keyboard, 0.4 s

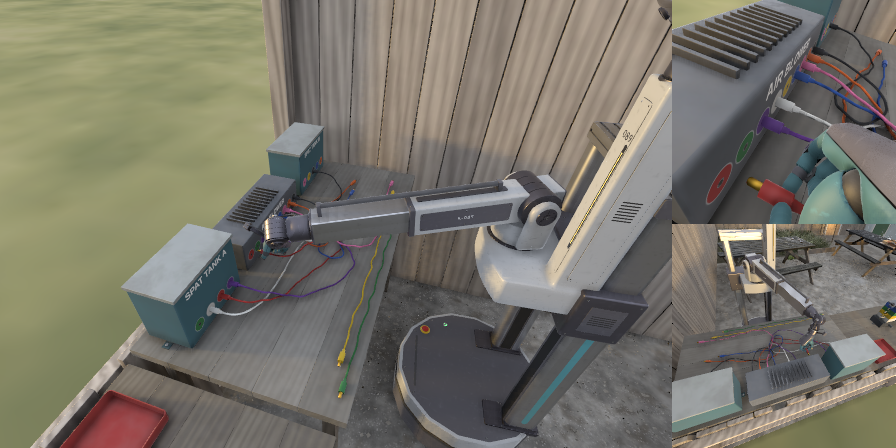R -223 839 883, -41 91 -3, 28 16 95, 0, tips 18 36 104, 19 59 104, 7 32 70, -8 28 64, -17 31 56. Base. Camera 902, 1 62 78, 100 -2 0

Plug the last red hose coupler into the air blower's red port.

> a11 f19 w1 thumb -1 -3 4 index -1 3 4
